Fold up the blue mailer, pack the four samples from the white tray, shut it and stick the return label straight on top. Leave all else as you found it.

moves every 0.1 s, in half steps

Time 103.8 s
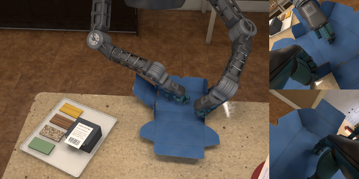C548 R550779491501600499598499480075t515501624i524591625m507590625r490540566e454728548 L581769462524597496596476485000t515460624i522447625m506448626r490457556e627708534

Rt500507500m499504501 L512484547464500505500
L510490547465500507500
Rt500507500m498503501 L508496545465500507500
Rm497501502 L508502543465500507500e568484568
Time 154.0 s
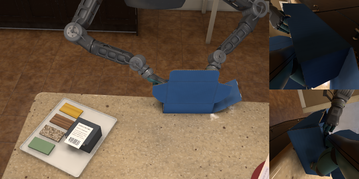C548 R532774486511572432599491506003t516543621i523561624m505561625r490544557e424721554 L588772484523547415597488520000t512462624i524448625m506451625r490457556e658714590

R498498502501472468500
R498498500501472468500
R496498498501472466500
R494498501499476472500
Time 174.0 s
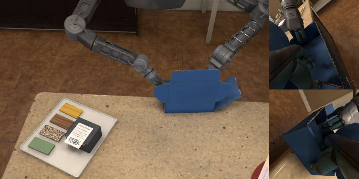C548 R533774486502586449600499503005t514541624i523561624m505560624r490543556e430702539 L584770497517598489597485520046t516484624i523423625m507422625r490460566e659701569

L544496494490526495500t499500500
Rt504511495m500492496 L532500493477520494500
L519502486472518497500
L518504476472514497500
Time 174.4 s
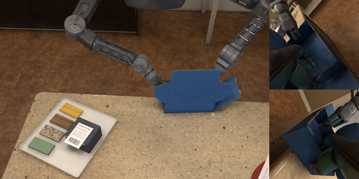C548 R533774486502586449600499503005t515540623i523561624m505560624r490543556e430702539 L591769495518595474598484507046t515484624i523423625m507422625r490460566e662697572

L517504464482508500500
L518504458
L525502468498500500500
L531500483
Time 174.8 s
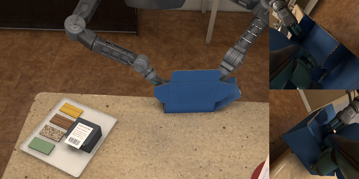C548 R533774486502586449600499503005t515540623i523561624m505560624r490543555e430702539 L595770487517593466599484504046t515484624i523423625m507422625r490460566e661697571

L536502497
L532500499
L522500500
L506498499
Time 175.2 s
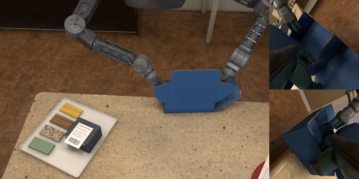C548 R534774486502586449600499503005t515540623i523561624m505560624r490543555e430702539 L601770487517592466599483505047t515484624i524422625m507422625r490460566e662695573

L482494502
L466482503
L468460507
L485436509
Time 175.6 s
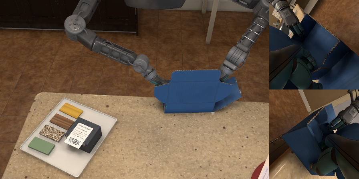C548 R533774486502586449600499503005t515540623i523561624m505560624r490543555e430702539 L596766487517592466599484505047t515484624i524423625m507422625r490460566e662695572

L503424512502500502500
L515424515507502505500
L544436516513504511500
L564452518520506516500
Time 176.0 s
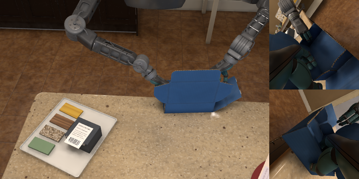C548 R533774486502586449600499503005t515540623i523561624m505560624r490543555e430702539 L599751490513594469599487503047t515484624i524423625m507422625r490460566e665687575

L551474513515504515500
hold
hold
hold
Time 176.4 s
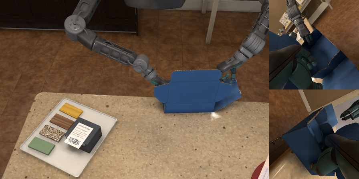C548 R534774486502586449600499503005t515540623i523561624m505560624r490543555e430702539 L605748492507597475600493500046t515484624i524423625m507422625r490460566e666683578

hold
R484504497502504500500t505518493i499495498m500488495 L505498486502504504500t500503500i500497500m500497500
R467502491502506500500t505521491i499493498m500487494 L508496473505506508500
R453502486502508502500t505521491 L509494463507506509500m500498500e487526469
